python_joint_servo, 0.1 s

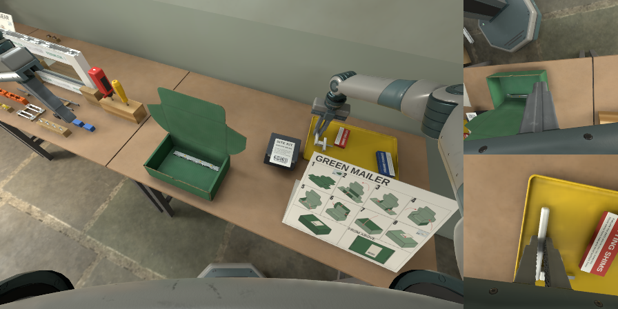R joints 74 34 -105 54 93 -62 -140, 722 -377 18, 0 0 -100, -33 -94 0, 11. L joints 80 71 -69 103 107 -98 11, 511 421 338, -12 -29 -95, 38 87 -31, 0. Torso joints 805. Base. Head 0 56. Camera 127 1 738, 55 0 -83, 0 -100 0
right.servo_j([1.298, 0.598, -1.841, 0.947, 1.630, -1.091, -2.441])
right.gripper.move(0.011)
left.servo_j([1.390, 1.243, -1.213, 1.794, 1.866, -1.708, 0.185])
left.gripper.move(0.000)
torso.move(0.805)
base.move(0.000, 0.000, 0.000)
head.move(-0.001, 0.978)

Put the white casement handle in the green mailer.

right.gripper.move(0.000)
head.move(-0.001, 0.977)
